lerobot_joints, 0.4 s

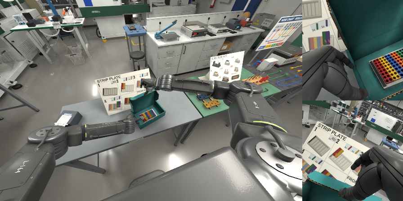R joints 66 53 -81 108 38 -38 70, 573 -127 281, 19 39 -90, 96 13 26, 28, tips 13 11 105, 13 68 106, 5 36 62, -8 34 55, -18 33 50. L joints 63 15 -111 88 15 -60 131, 499 -40 77, 9 -37 -92, -96 -27 1, 33, tips 14 -8 105, 13 -70 106, 5 -36 62, -8 -34 55, -18 -33 50. Torso joints 913. Base. Head -19 50. Camera 121 -25 729, 61 -21 -77, -33 -95 0
{"right_j1.pos": 66.4, "right_j2.pos": 53.3, "right_j3.pos": -80.8, "right_j4.pos": 108.2, "right_j5.pos": 37.6, "right_j6.pos": -38.2, "right_j7.pos": 70.2, "right_grip.pos": 35, "right_thumb_x.pos": 12.7, "right_thumb_y.pos": 11.2, "right_thumb_z.pos": 104.9, "right_index_x.pos": 12.6, "right_index_y.pos": 67.7, "right_index_z.pos": 105.7, "right_middle_x.pos": 5.1, "right_middle_y.pos": 36.2, "right_middle_z.pos": 62.2, "right_ring_x.pos": -8.0, "right_ring_y.pos": 33.6, "right_ring_z.pos": 55.0, "right_little_x.pos": -17.6, "right_little_y.pos": 33.3, "right_little_z.pos": 49.6, "left_j1.pos": 63.1, "left_j2.pos": 14.8, "left_j3.pos": -110.6, "left_j4.pos": 87.7, "left_j5.pos": 14.5, "left_j6.pos": -59.6, "left_j7.pos": 131.1, "left_grip.pos": 41, "left_thumb_x.pos": 14.4, "left_thumb_y.pos": -7.9, "left_thumb_z.pos": 105.0, "left_index_x.pos": 12.7, "left_index_y.pos": -70.0, "left_index_z.pos": 105.8, "left_middle_x.pos": 5.1, "left_middle_y.pos": -36.4, "left_middle_z.pos": 62.3, "left_ring_x.pos": -8.3, "left_ring_y.pos": -34.0, "left_ring_z.pos": 55.4, "left_little_x.pos": -17.5, "left_little_y.pos": -33.2, "left_little_z.pos": 50.0, "t1.pos": 912.7, "forward.pos": 0.0, "left.pos": 0.0, "turn_left.pos": 0.0, "pan.pos": -19.0, "tilt.pos": 50.1}

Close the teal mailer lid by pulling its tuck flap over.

{"right_j1.pos": 66.6, "right_j2.pos": 50.6, "right_j3.pos": -81.1, "right_j4.pos": 104.6, "right_j5.pos": 38.0, "right_j6.pos": -37.5, "right_j7.pos": 69.4, "right_grip.pos": 34, "right_thumb_x.pos": 12.6, "right_thumb_y.pos": 11.1, "right_thumb_z.pos": 104.9, "right_index_x.pos": 12.5, "right_index_y.pos": 67.0, "right_index_z.pos": 105.8, "right_middle_x.pos": 5.1, "right_middle_y.pos": 36.3, "right_middle_z.pos": 61.7, "right_ring_x.pos": -8.0, "right_ring_y.pos": 33.7, "right_ring_z.pos": 55.1, "right_little_x.pos": -17.9, "right_little_y.pos": 33.3, "right_little_z.pos": 49.3, "left_j1.pos": 61.9, "left_j2.pos": 13.8, "left_j3.pos": -111.0, "left_j4.pos": 85.4, "left_j5.pos": 14.0, "left_j6.pos": -58.8, "left_j7.pos": 131.4, "left_grip.pos": 14, "left_thumb_x.pos": 11.9, "left_thumb_y.pos": -12.0, "left_thumb_z.pos": 104.4, "left_index_x.pos": 12.2, "left_index_y.pos": -66.8, "left_index_z.pos": 105.0, "left_middle_x.pos": 5.2, "left_middle_y.pos": -36.4, "left_middle_z.pos": 62.0, "left_ring_x.pos": -8.3, "left_ring_y.pos": -34.0, "left_ring_z.pos": 55.3, "left_little_x.pos": -17.7, "left_little_y.pos": -33.2, "left_little_z.pos": 49.4, "t1.pos": 911.7, "forward.pos": 0.1, "left.pos": 0.0, "turn_left.pos": 0.0, "pan.pos": -19.0, "tilt.pos": 50.1}
